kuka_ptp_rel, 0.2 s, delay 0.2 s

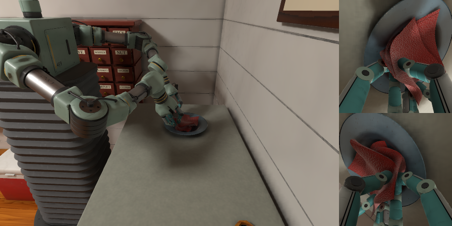R joints 63 27 -73 97 -151 83 43, 581 -49 49, 37 30 -88, -93 6 -37, 0, tips 0 -13 147, 5 2 147, -5 4 147. L joints 83 26 -104 96 -135 61 65, 581 37 49, 37 -28 -88, 93 5 37, 1, tips 0 12 147, 5 -4 148, -4 -4 148. Torso joints 415. Camera 584 -812 500, -3 88 -47, 100 4 1

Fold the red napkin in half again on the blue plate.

R: PTP_REL {A1 2.48, A2 -0.46, A3 0.45, A4 -1.05, A5 0.98, A6 0.98, A7 -1.18}
R: GRIP(37.4)
L: PTP_REL {A1 1.89, A2 -0.16, A3 0.98, A4 -0.95, A5 1.55, A6 0.80, A7 -1.42}
L: GRIP(39.7)
